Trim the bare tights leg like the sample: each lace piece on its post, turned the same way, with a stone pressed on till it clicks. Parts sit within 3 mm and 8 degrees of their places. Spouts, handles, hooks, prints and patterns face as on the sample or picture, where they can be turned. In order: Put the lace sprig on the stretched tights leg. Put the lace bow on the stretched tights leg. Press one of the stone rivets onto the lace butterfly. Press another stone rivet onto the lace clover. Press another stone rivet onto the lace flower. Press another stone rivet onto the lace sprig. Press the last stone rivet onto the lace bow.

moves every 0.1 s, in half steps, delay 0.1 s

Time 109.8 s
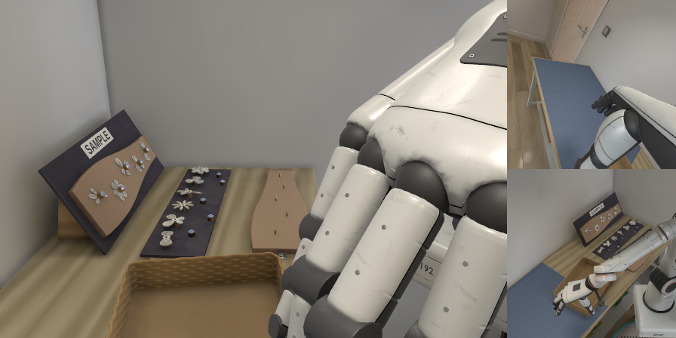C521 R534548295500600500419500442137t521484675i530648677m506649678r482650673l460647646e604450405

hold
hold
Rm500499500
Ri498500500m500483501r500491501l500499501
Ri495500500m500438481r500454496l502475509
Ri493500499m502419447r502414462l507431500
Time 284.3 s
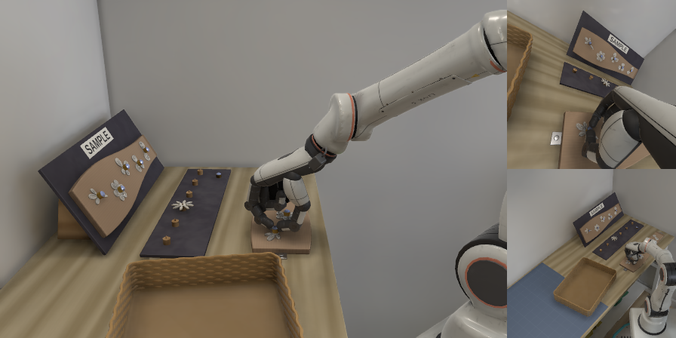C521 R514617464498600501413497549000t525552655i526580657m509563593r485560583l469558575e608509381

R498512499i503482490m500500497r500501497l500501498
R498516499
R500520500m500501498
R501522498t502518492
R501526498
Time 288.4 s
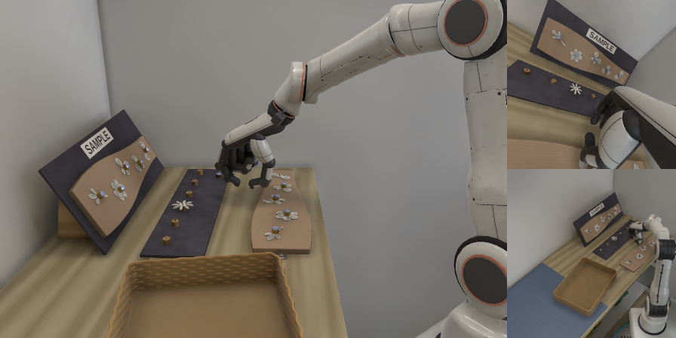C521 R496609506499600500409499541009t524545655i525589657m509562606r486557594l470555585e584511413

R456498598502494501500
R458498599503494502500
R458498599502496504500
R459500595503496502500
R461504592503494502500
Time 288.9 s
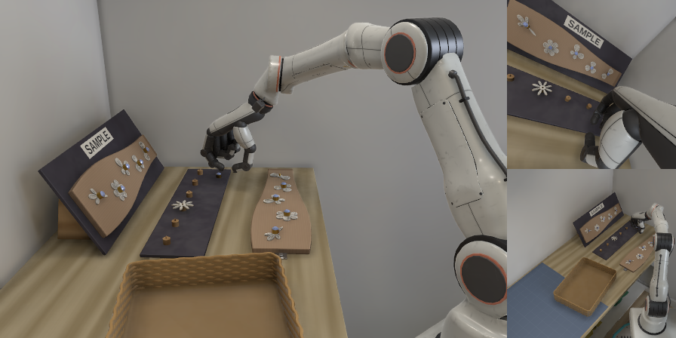C521 R485609533499600499407499536009t524545655i525589657m509562606r486557594l470555585e571523437

R466510575
R474516559503498502500
R484518533
R492518514
hold
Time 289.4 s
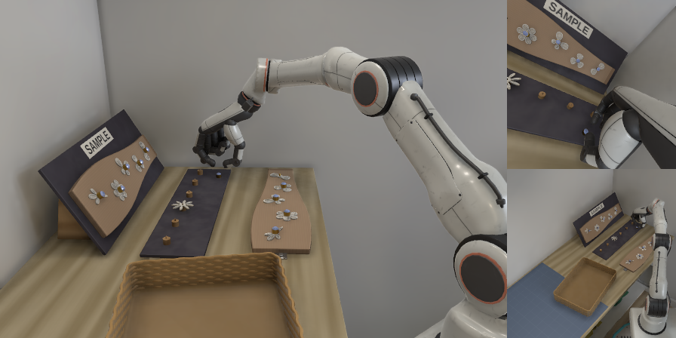C521 R478614549499600500406499533009t524545655i525589657m509562606r486557594l470555585e563540453

hold
R500496497502500501500
hold
R501500498
R498504499
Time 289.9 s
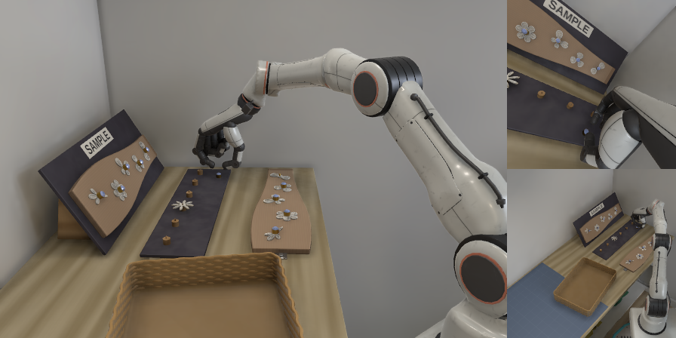C521 R478614549498600501406498533009t524545655i525589657m509562606r486557594l470555585e563540453

R497508500
R497516500
R497520500
R498520499
R498512499
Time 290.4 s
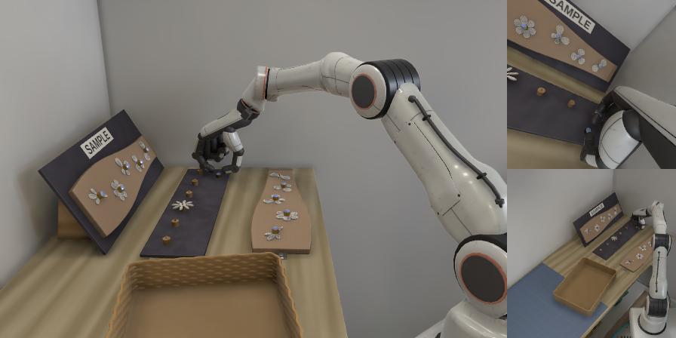C521 R477618550498600500406498533009t524545655i525589657m509562606r486557594l470555585e563542454

hold
R500500497
Rt500503500i500497500
Rt500505500i500494500
hold
Rt500503500i501494500
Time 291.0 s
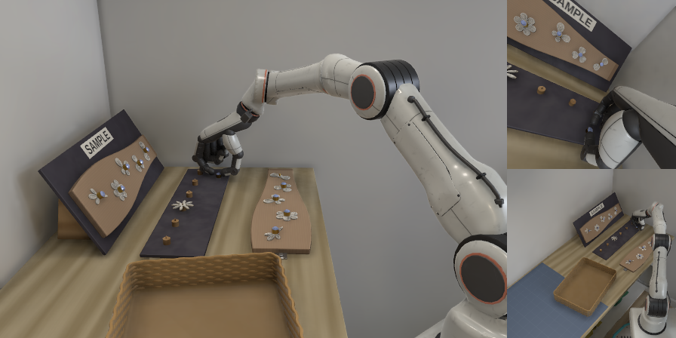C521 R477620550498600501406498533005t524548655i525586657m509562606r486557594l470555585e562542454

Rt500502500i501494500
Rt500502500i501494500
Rt500499500i500498499
Rt500501499i500498498m500500499l500500499
Rt501503498i501496497m500500496r500501497l500501497
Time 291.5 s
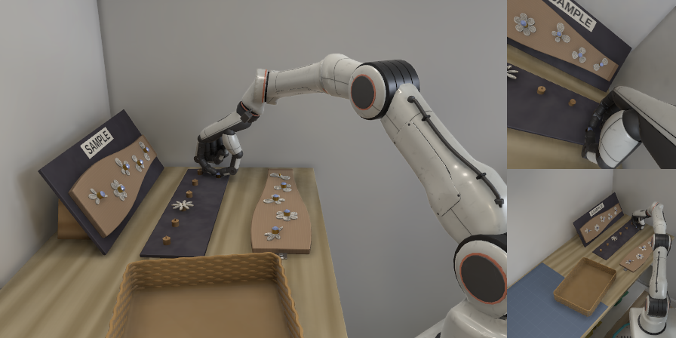C521 R477619550498600501406498533000t524550655i526580658m509562606r486557594l470555585e562542454

Rm500499495r500500496l501500496
Rt501505498m500500495r500500496l501501496
Rt500506497i500495498m500500495r500500496l501501496
Rm500500496r500500496l501501497
R501498498t501507497i501494498m500500496r500501496l500501497
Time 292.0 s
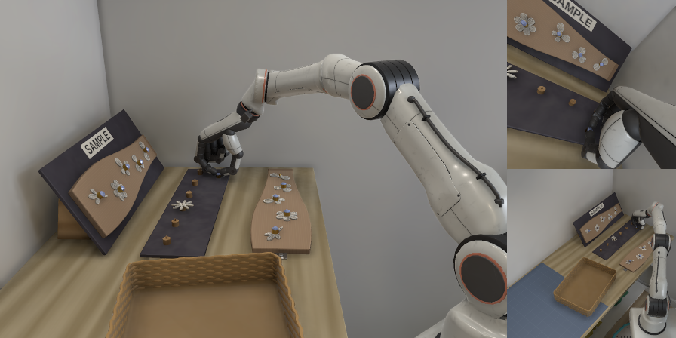C521 R477620550498600501406498533000t524550655i526579657m509562599r486557589l470557579e562542454

R501490498m500500496r500501496l500501497
R504480498m500500496r500501496l500501497
R514464495i501494497m500500496r499501496l500501497
R529454495
R556458493m500501497r499502498l500501498
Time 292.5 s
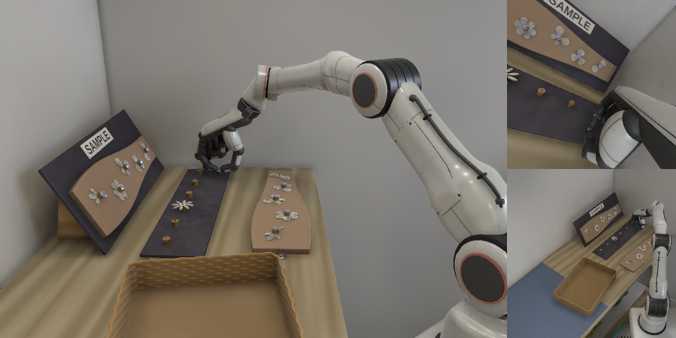C521 R478616550498600501406498533000t524550655i526579657m509562593r486558582l470558574e563541454

R580470492
R597482490m500502498r500502498
R604492487
R605500489
R598502488
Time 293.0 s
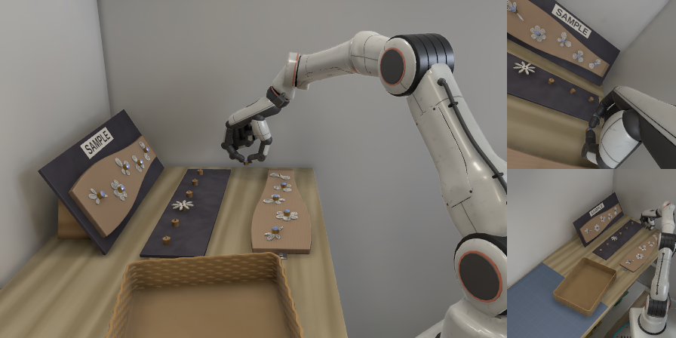C521 R500609548497600502406497534000t524550655i526579657m509564589r486560580l469559572e575529447

R584508490
R565512492
R538516494
R518516496
R504510498
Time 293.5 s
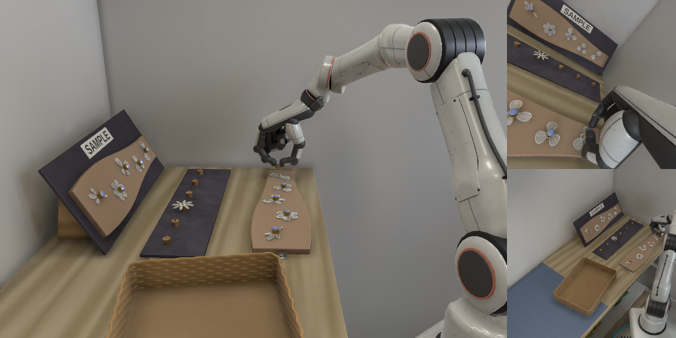C521 R519612546497600501406497533000t524550655i526579657m509564589r486561580l469559572e583524443

R501502498
hold
hold
R500504497
R500508497
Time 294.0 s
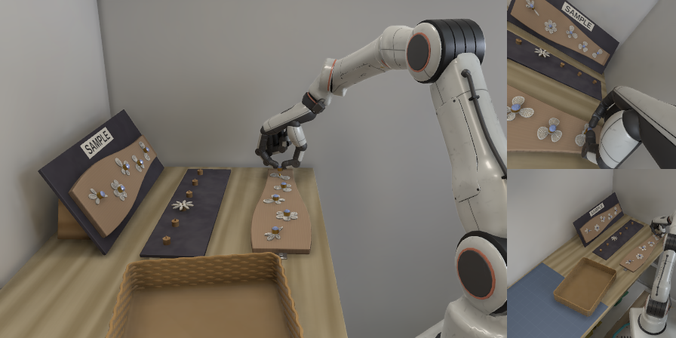C521 R520613546498600501406498533000t524550655i526579657m509564589r486561580l469559572e583524443

R500510497
R501510496
R501510496
R500508497
hold
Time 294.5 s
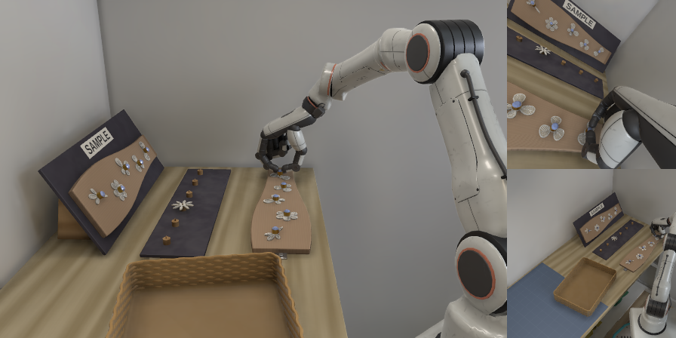C521 R520616546498600501406498533000t524550655i526579657m509564589r486561580l469559572e583524444

hold
hold
R500506497t502511495i502490495m500499502r500500501l501500501
R500508497t503517492i503485491
R500508497t503518491i503484490m500500501
R501506496i503483490m500501499r500501499
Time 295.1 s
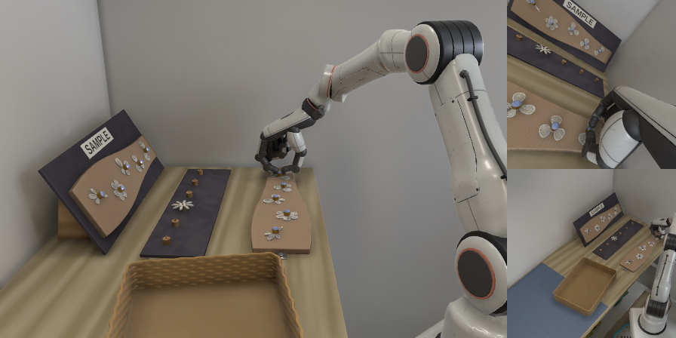C521 R520617546498600501406498533000t524550655i527579657m509563590r486560581l469559573e582525444

R499506494t502518491l500500499
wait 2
R500508497
R500512497
R500516497
R500520497
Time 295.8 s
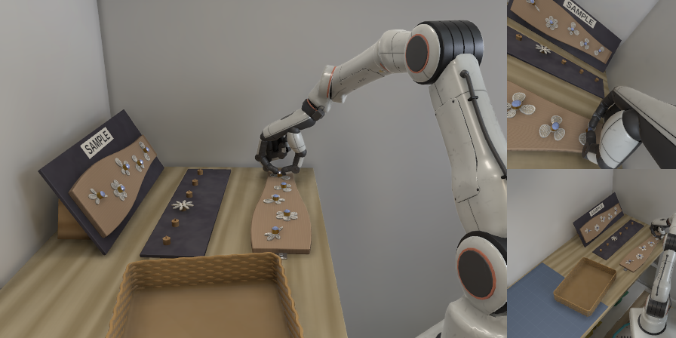C521 R520617546498600501406498534000t523550655i526579657m509564590r486561580l469559572e582525444

R500524497
R500524497
R500520497
R500516497
R500508497
R501502496
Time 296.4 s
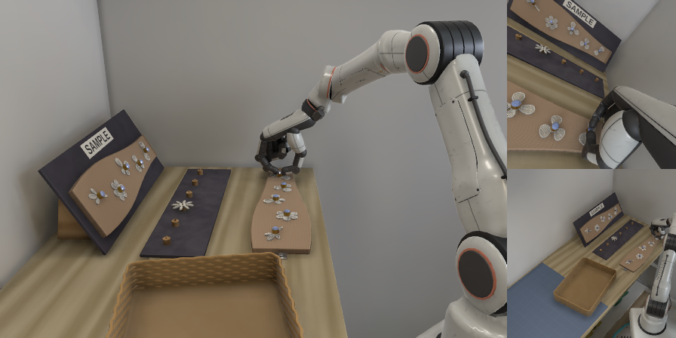C521 R520617546498600501406498534000t523550654i526578656m509564590r486561580l469559572e582525444

R501496496
R501492496
hold
hold
R500496497t503514493i503486492
R500498497t501505498i501495498
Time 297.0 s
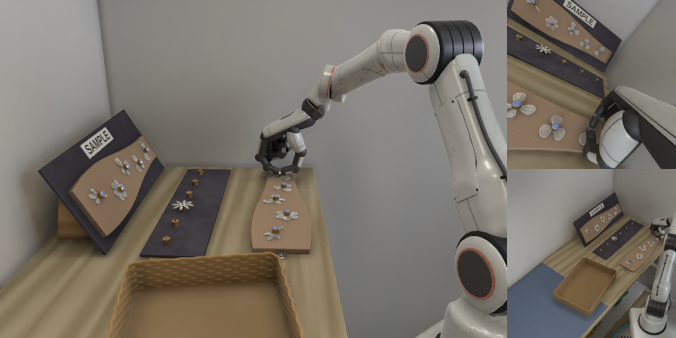C521 R520617546498600500406498533000t523551655i526579657m509564590r486561580l469559572e583525444

Rt500499500i500501500
Rt500498500
Rt500497500i499503500
Rt500497500i499503500
Rt500497500i499505500m500499504r500499502l500499502
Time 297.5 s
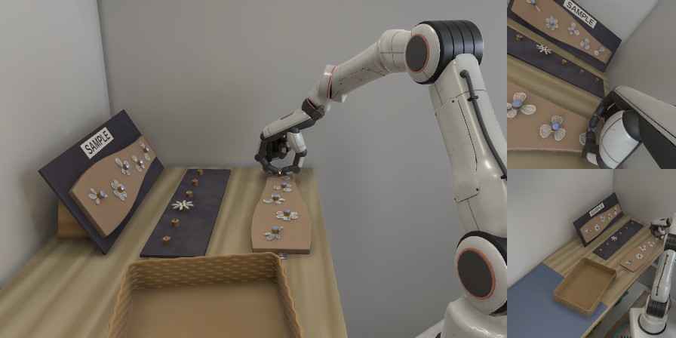C521 R520617545498600501406498533003t523548655i526581657m509564590r486561580l469559572e582525444

Rt501500500m500498509r500500505l501496504
Rm500497511r500498505l500499506
R501492498t501496499i499506499m499499509r500495506l501499504
R501482498t500493499i499507499m499500506r500497506l500501505
R502464497r500498505
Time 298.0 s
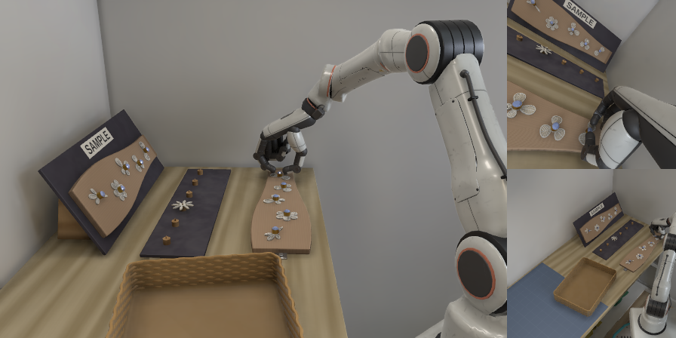C521 R520616546498600501406498533008t524545655i525588657m509561602r486557587l469557578e583525444

R504448495t500499500i500501500m500500503l500500502
R511432493t500496500i499504500r500500503l501500502
R519426492t500492502i499508500
R522434492t499492501r500501502l501500502
R520444490t500495500r500501502l500499501
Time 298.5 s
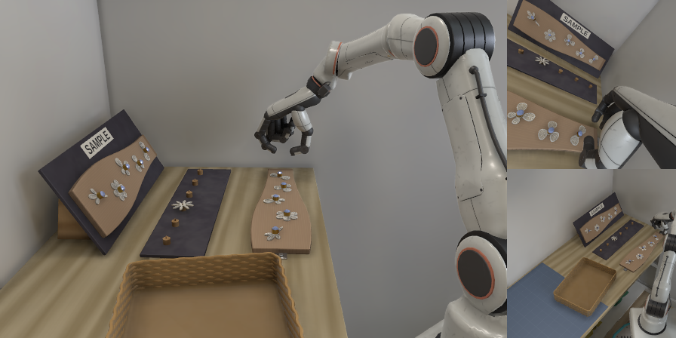C521 R523601545498600501406498533022t524536655i524597657m509561605r486557592l469557582e584522440

R513462493l500499501
R507476495t500500499l500499501
Rl501499501
R502496497
hold
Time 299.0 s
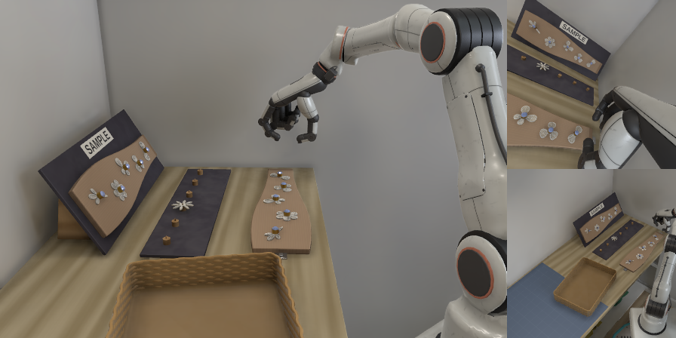C521 R526593543498600501406498533026t523533654i523600657m509561605r486557594l470556584e586520437

R500498497
hold
hold
hold
R498498496
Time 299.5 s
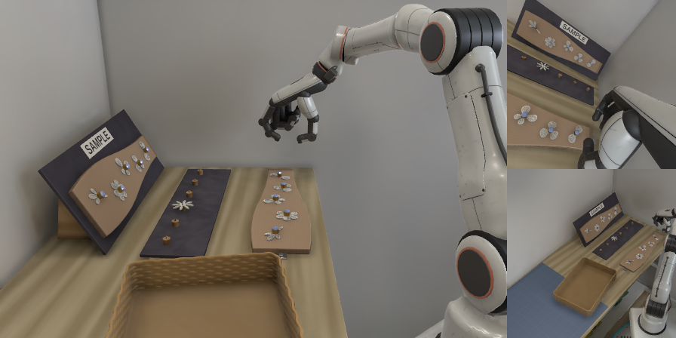C521 R526593543498600501406498533026t523533654i523600657m509561605r486557594l470555584e586520437

hold
hold
hold
hold
hold
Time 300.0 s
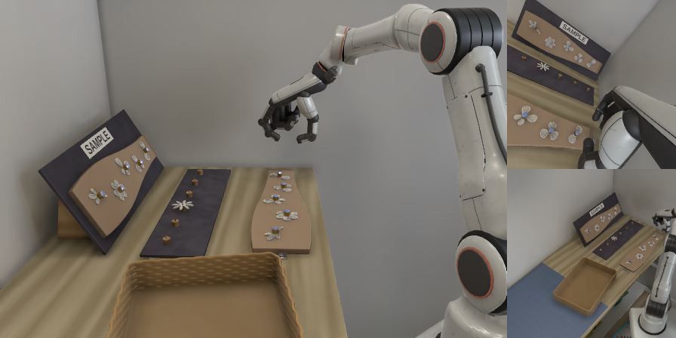C521 R526593543498600501406498533026t523533654i523600657m509561605r486557594l470555584e586520437

done
